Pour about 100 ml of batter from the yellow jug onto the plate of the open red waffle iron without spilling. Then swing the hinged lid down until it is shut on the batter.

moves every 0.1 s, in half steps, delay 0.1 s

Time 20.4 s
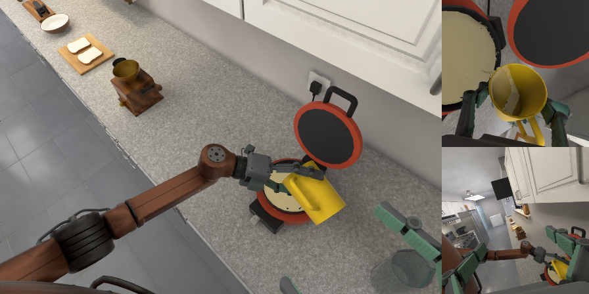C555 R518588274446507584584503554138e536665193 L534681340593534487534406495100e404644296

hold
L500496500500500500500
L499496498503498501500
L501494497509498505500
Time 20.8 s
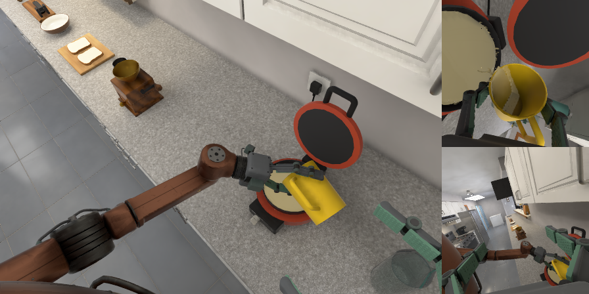C555 R518588274446507584584503554138e536665193 L534681340593534487534406494100e404644296

L500494496512498508500
L501492493518500512500
L501490493521502513500
L503488492526502515500
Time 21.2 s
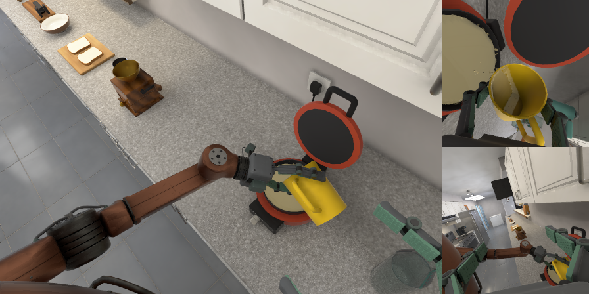C555 R518588274446507584584503554138e536665193 L534681339591541491540409486100e401644298

L505486491529502516500
L504486490529500518500
L508482484532500519500
L509480481535500522500
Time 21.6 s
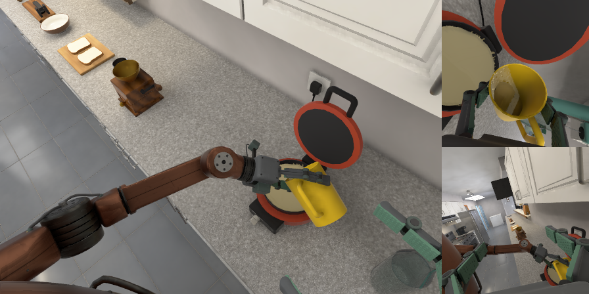C555 R518588274446507584584503554138e536665193 L535679338586551499548417472100e398638304

L513476475538502523500
L514474472539502527500
L515474470539502527500
L516476467539500527500
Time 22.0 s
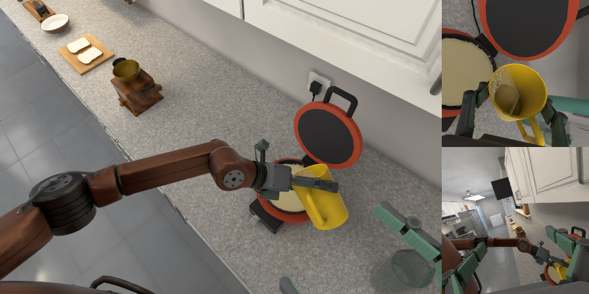C555 R518588274446507584584503554138e536665193 L538675333579561511558433454100e401622312

L519480464541500526500
L523484458541500526500
L526486454541500526500
L522486458539498527500
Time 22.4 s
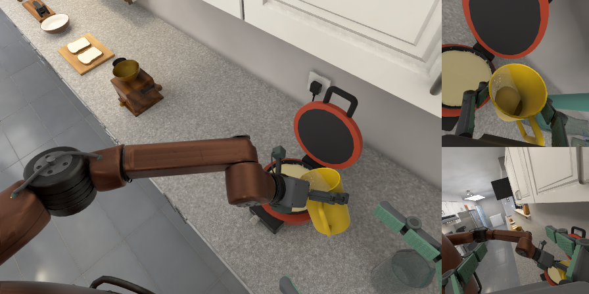C555 R518588274446507584584503554138e536665193 L541673328571567524565451442100e408610314

L511484469536496524500
L493478494531492522500
R498500501500500500484 L473472522525488518500
R499506507500502496500 L448464552519484514500
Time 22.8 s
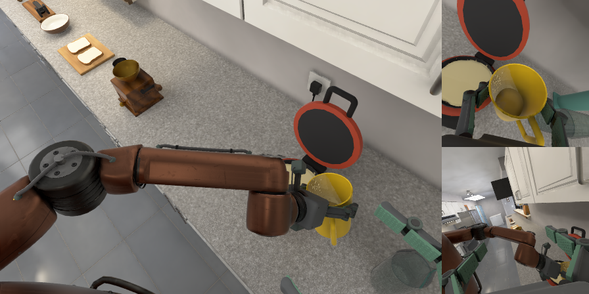C555 R518588274446507584584503554137e536665193 L542670325559569541573475437100e420599309

R500516515501502491469 L430456575513482510500
R504534531499506483500 L415452592508480510500
R506552545498508475466 L409450599506478508500
R510572561498512464500 L406452602506476508500
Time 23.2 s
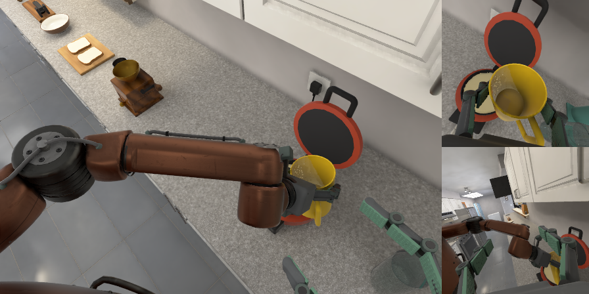C555 R519592278449510585586497552105e534666195 L530663338550570551581483443100e414592314

R512584571497514458468 L407456604507476506500
R514590574498514455500 L407464604508476508500
R516594578498514453470 L405474605508476508500
R516594578498516453500e451524518 L404488606506476508500e457478520
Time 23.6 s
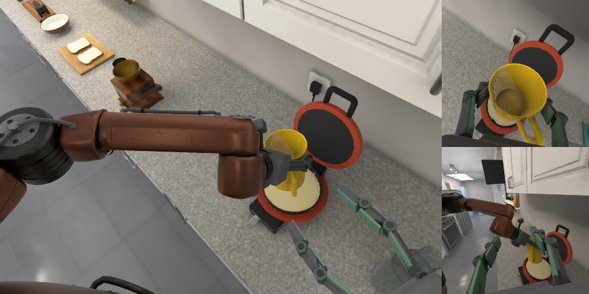C555 R521606290459521589586477545069e529670198 L515657354540569560588489454100e405587319

R517596577497516451472e449524517 L404500608506476508500
R517594577498516453500 L404512608507476506500
R517594577498516453500 L404520608508476508500
R521586580498516453500 L404526606508476508500
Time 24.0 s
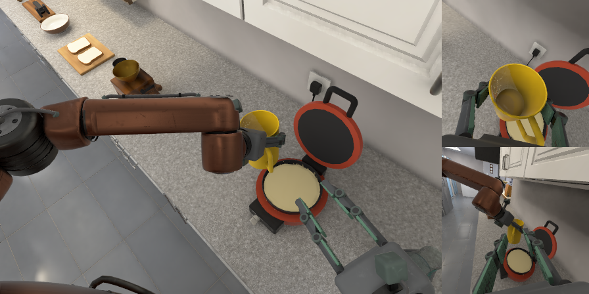C555 R524622303473531591581456539041e520674201 L500658372529569567594494466100e398586322

R525576585497516451500 L405528605508476508500
R533556593497516451500 L415538592505478507500
R539538598498516453500e513504557 L427554579505482507500
R550516607498516453500e533498577 L445578560504486505500
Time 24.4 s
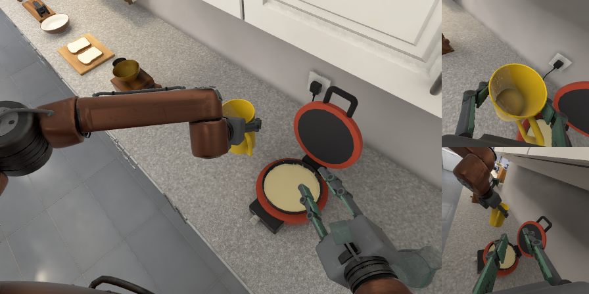C555 R529632317490537592570437533041e517676206 L486664387518567572597498477100e394589323

R556500611498516453500e543492591 L461596542503490503500
R562492615498516453500e549486596 L477612523
R562488615498516453500e549482595 L490616508
R562488617499516452500e543482592 L497608499
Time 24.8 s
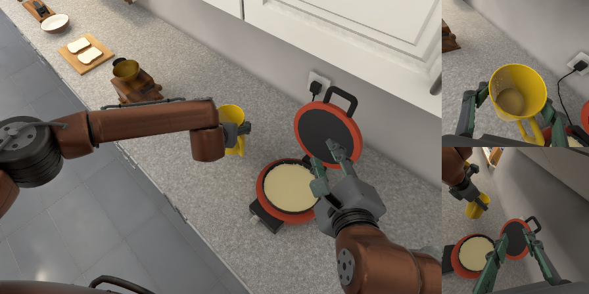C555 R538633335507539592554421529041e524675220 L481681393514566573598500482100e397600321

R560486616499516452500e537480588 L500592496
R556486607499514457500e530480581 L500568496
R549486595499512461500 L499546498
R537490573500510470500 L499526498
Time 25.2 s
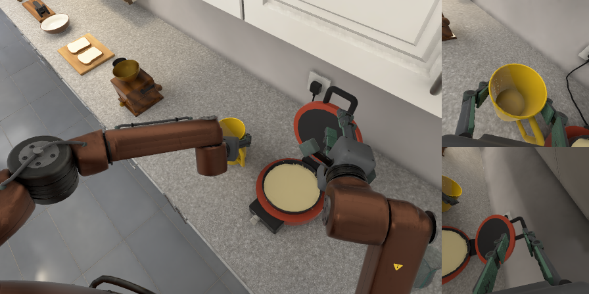C555 R547631353523536590536411527041e530672234 L481694393514566574598500482100e400608318

R525492550501508478500 L499514498
R513494527
R507496512
hold
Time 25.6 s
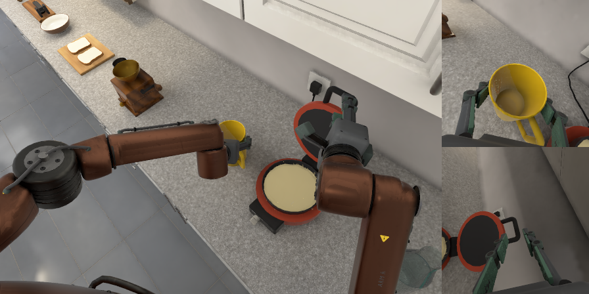C555 R550630359530533590528407525041e531670238 L481696393514566574598500482100e401609317

hold
hold
hold
hold
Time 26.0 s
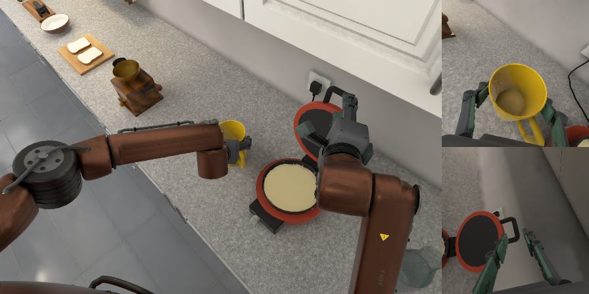C555 R550630360530533590528407525041e531670238 L481696393514566574598500482100e401609317

hold
hold
hold
hold
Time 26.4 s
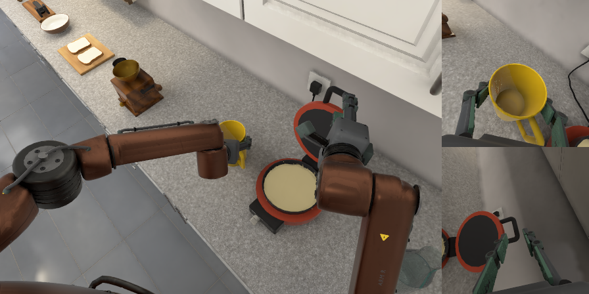C555 R551630360530533590528407525041e531670238 L481696393514566574598500482100e401609317

hold
hold
hold
hold
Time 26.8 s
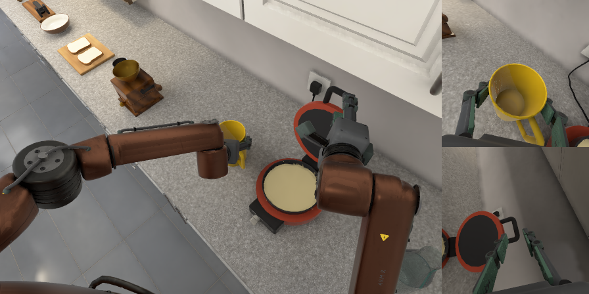C555 R551630360530533590528407525041e531670238 L481696393514566574598500482100e401609317

hold
hold
hold
hold
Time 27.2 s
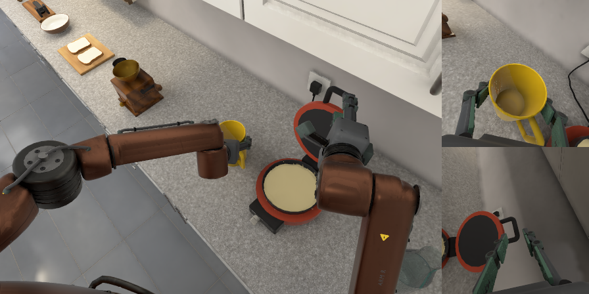C555 R551630360530533590528407525041e531670238 L481696393514566574598500482100e401609317

hold
hold
hold
hold
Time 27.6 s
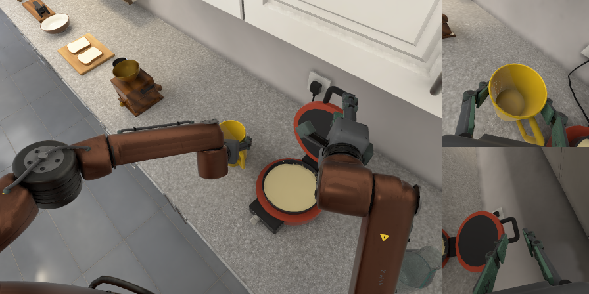C555 R551630360530533590528407525041e531670238 L481696393514566574598500482100e401609317

hold
hold
hold
hold
